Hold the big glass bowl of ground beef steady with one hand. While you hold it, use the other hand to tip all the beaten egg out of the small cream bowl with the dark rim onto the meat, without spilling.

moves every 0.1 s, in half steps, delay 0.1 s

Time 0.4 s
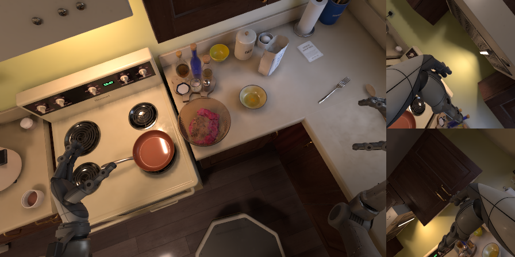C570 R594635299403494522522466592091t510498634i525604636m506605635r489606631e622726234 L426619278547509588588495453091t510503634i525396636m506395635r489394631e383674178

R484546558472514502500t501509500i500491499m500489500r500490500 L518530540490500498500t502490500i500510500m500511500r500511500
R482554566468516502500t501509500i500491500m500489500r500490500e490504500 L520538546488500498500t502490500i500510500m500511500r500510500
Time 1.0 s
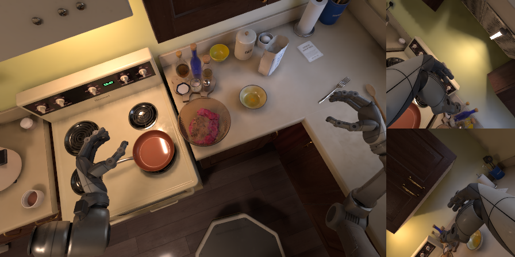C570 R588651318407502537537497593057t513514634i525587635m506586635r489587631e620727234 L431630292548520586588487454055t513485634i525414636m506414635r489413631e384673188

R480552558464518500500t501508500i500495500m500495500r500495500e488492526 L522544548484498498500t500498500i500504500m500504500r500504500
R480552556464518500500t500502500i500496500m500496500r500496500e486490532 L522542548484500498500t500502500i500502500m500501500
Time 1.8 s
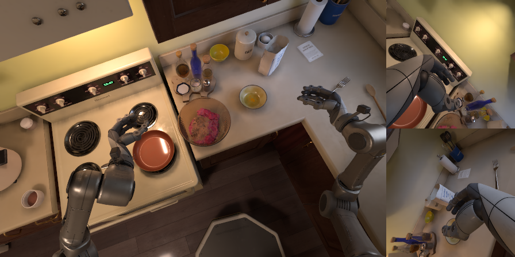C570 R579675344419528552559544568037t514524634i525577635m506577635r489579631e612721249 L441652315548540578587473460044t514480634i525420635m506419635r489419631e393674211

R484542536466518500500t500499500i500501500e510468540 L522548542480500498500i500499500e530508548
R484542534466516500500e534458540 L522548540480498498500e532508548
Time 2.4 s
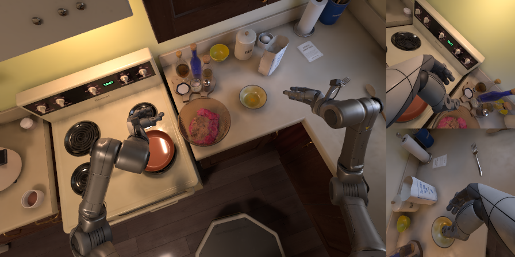C570 R574690354429548552569564534038t514524634i525578635m506578635r489579631e620708261 L448670328549557566587461468044t514479634i525419635m506419635r489419631e402676226

R486536520466516500500e514444544 L518552530476500498500
R488536518464516500500e508444544 L518552524476500498500
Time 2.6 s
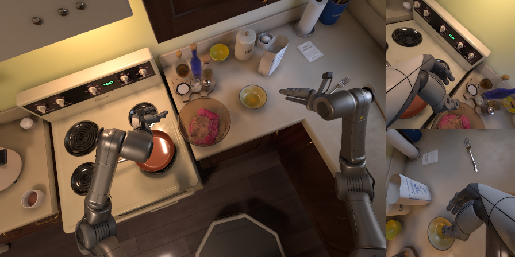C570 R573694356432553551570567524038t514524634i525578635m506578635r489579631e621706263 L449674331550561562586459471044t514479634i525419635m506419635r489419631e404676228

R488534514464516500500e500446544 L518548520476498498500
R488534512466516500500e492450542 L516546516476498498500
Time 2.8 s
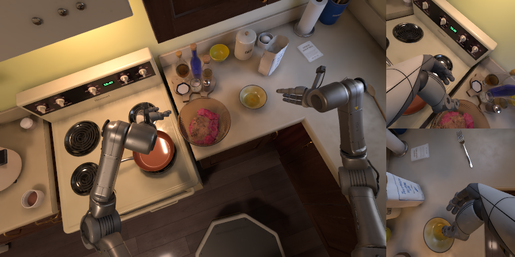C570 R572699359436561546571570507038t514524634i525578635m506578635r489579631e622697270 L451682334550567555586455476044t514479634i525419635m506419635r489419631e408676233

R488528510470514500500e488458534 L512538512478500498500
R490522506476510500500e490462530 L508534506482500498500
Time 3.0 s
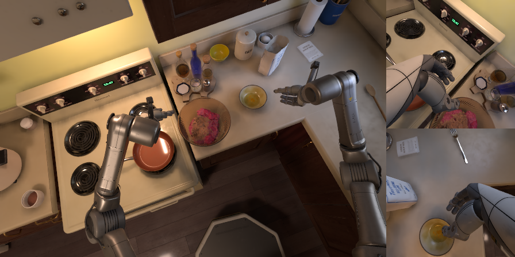C570 R571702360438565544571570498038t514524634i525578635m506578635r489579631e622695272 L453686335551570550586453479044t514479634i525419635m506419635r489419631e410676235

R494514502482508500500e494470522 L506522502488500500500
R496508500488506500500e496478514 L504512500494500500500
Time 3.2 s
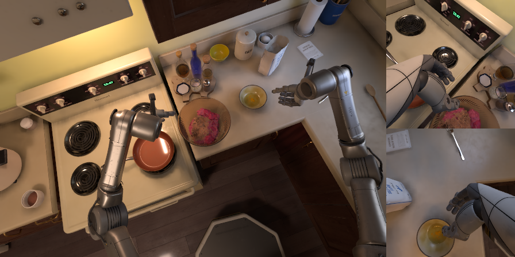C570 R570705360439569540571569488038t514524634i525578635m506578635r489579631e621689276 L454690336551573545585451483044t514479634i525419635m506419635r489419631e413675238

R498504498e498486508 L502504498496500500500
R500500498498500500500
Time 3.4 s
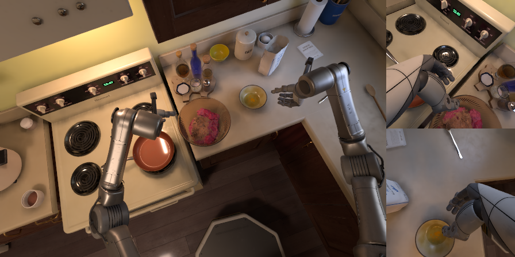C570 R570706360440570539571569485038t514524634i525578635m506578635r489579631e621688277 L454691336551574544585450483044t514479634i525419635m506419635r489419631e413675238

hold
hold
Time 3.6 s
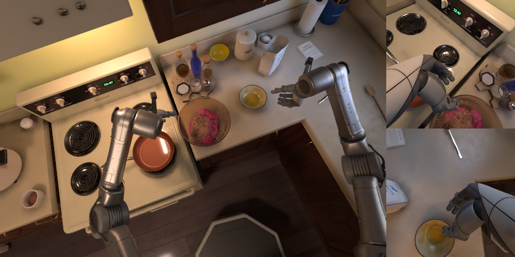C570 R570706360440570538571569485038t514524634i525578635m506578635r489579631e621688277 L454691336551574544585450484044t514479634i525419635m506419635r489419631e413675238

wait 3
R498496496 L500498496
hold
R500496496
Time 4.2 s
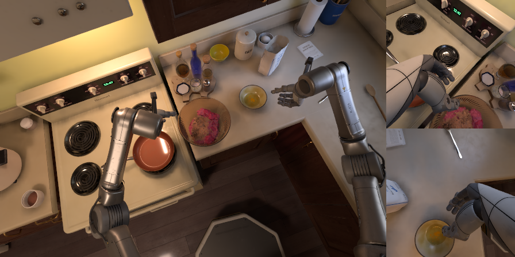C570 R570706360440570538571569485038t514524634i525578635m506578635r489579631e621688277 L454691335551574544585450484044t514479634i525419635m506419635r489419631e413675238

hold
hold
R492516498t500501500i500499500m500499500r500498500e498500502 L506518496t500498500i500502500m500501500r500502500
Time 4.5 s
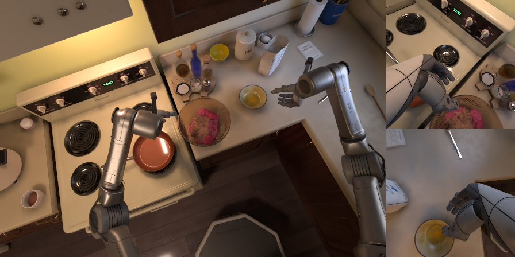C570 R570706360440570538571569485038t514524634i525578635m506578635r489579631e621688277 L454691335551574544585450484044t514479634i525419635m506419635r489419631e413675238

R482536500t501504500i500496500m500496500r500495500e502500500 L512540496t501495500i500505500m500504500r500505500
R474554502r500495500e502498500 L520560498i500505500r500505500
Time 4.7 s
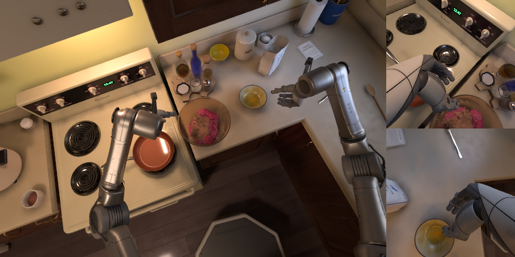C570 R569709360440570538571569485037t514524634i525577635m506577635r489577631e622688276 L455693335551574544585450484042t514478634i525421635m506420635r489420631e414678237

R468562504t501504500i500496500m500496500r500495500e500494502 L524568500t501496500i500505500m500504500r500505500
R470560506t500503500i500496500m500496500r500495500e492496506 L524566500t501497500i500505500m500504500r500505500
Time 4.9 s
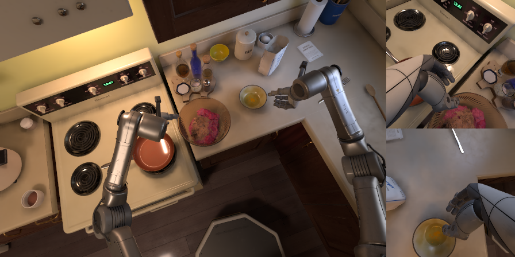C570 R566713361440570538571569485032t515527634i525575635m506575635r489574631e622688276 L456698335551574544585450483037t514476634i525424635m506422635r489423631e415680237

R472550508t500503500i500496500m500496500r500495500e482504506 L524556502t501497500i500505500m500504500r500505500
R478536506t500503500i500496500m500496500r500495500 L518540502t501497500i500505500m500504500r500505500
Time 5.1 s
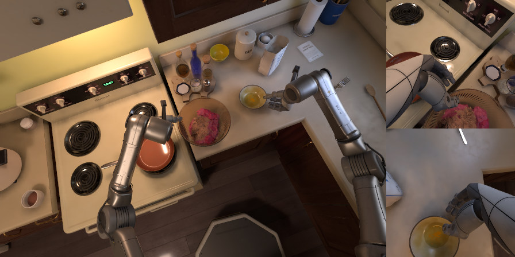C570 R563720362440570538571569485028t515529634i525572635m506573635r489571631e622687277 L459706336551574544585450483032t515474634i525427635m506424635r489426631e416683236

R484524502t500503500i500496500m500496500r500495500 L514524500t501497500i500505500m500504500r500505500
R492510500t500503500i500496500m500496500r500495500 L506510498t501496500i500505500m500504500r500505500
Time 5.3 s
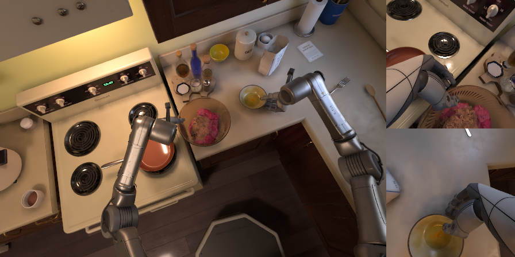C570 R560725363440570538571569485022t515531634i525569635m506569635r489567631e619688277 L462711336551574544585450484026t515472634i525431635m506428635r489430631e418686236

Rt501503500i500496500m500497501r500495500 L502502498i500505500m500504500r500505500
Rt501504500i500496500m500498501r500495500 Lt501496500i500505500m500504500r500505500
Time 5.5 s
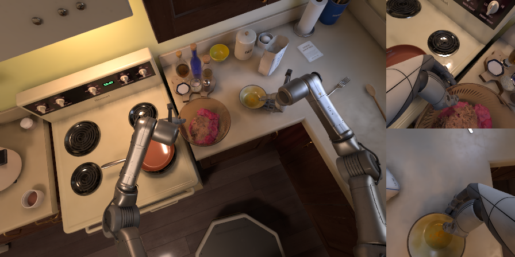C570 R560726363440570538571569485018t516532634i525567635m506565634r489565631e619688277 L462712336551574544585450483023t515470634i525433636m506430635r489432631e418687236

Ri500496500m500497501r500495500 Lt501496500i500505500m500504500r500505500
Rt501504500i500496500m500496500r500495500 Li500506500m500504501r500505500
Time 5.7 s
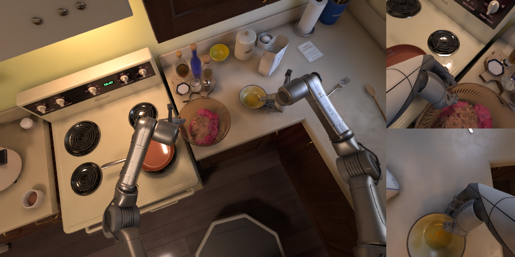C570 R560726363440570538571569485014t516534634i525565635m506563635r489562631e619688277 L462712336551574544585450484018t516468634i525436636m506432635r489436631e419687236

Rt501504500i500496500m500496500r500495500 Lt501496501i500506500m500504501r500505500
Ri500496500m500495500 Li500506500m500505500r500505500
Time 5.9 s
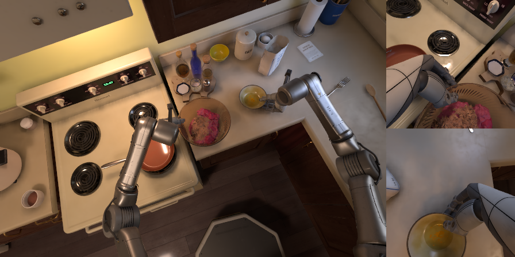C570 R560726363440570538571569485010t516536634i525562635m506561635r489558632e619689277 L462712336551574544585450484012t516465634i525439636m506435635r489439631e419687236

Rt501504500i500495500m500496500 Lt501495500i500501499m500506499r500504500
Ri500495500 Lt501494500m500506500
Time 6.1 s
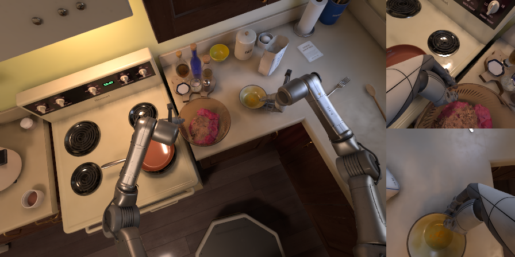C570 R559726363440570538571569485004t517539634i525560635m506558635r489556632e619689277 L462712336551574544585450484008t516463635i525441636m506437636r489442632e418687236

R500496498t501504500m500499500 Lt501494500m500505500
R500492498t501512496i499494497m500496498r500497500 Lt501495500m501500500
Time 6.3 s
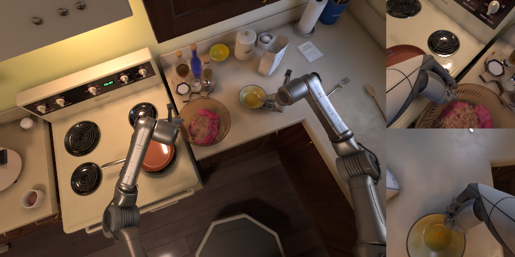C570 R559726363440570538571569485001t517540634i525557636m506557635r489555632e619689277 L462712336551574544585450484002t517459635i525441635m506441636r489443632e418687236

R500488498t503525489i497487494m499492496 Lt501492497i499505498m500503498r500502499
R500478498t503530486i496484492m499490495 Lt502479491i497513495m499507496r500505498
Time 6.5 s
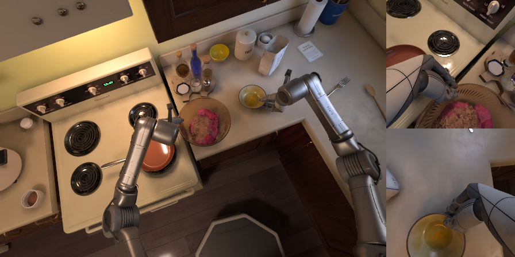C570 R559726363440570538571569485000t517541634i525556636m507557636r489555632e619688277 L462712336551574544585450483001t517459635i525441635m507441636r489443632e418687236

R500470498t503528486m499490494 Lt504467483i496519492m499512494r500506497
R500466498t503530486i498481491m500488494r500499500 Lt504465481i496520491m499512494r500507497
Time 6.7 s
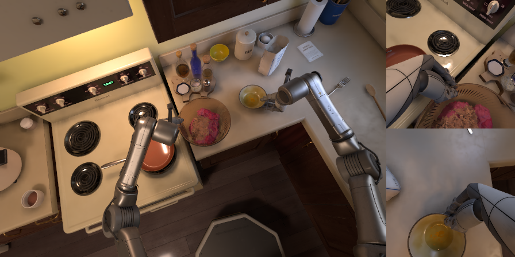C570 R560723363440570538571569485000t517543633i521557635m506556635r489552632e619687278 L462712336551574544585451483000t517457634i524443635m506442635r489444632e418687236

R500466496t503531485i500479490 Lt504465481r500506497
R500474496t503532483i500478489 Lt504465481
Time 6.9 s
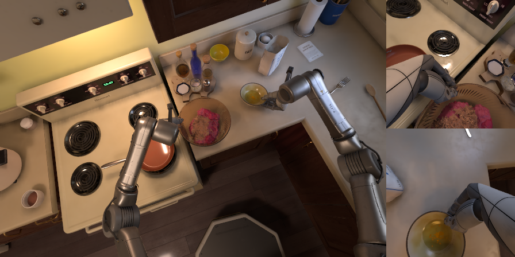C570 R560720363440570538571569485000t517544633i521557635m506555635r489552632e620685279 L462712336551574544585451483000t517457634i524443635m506443635r489444631e418687236

R500482498t503532483 Lt504465481
R500490498500500502500t503532483i496481490m498488493r500494497 Lt504465481
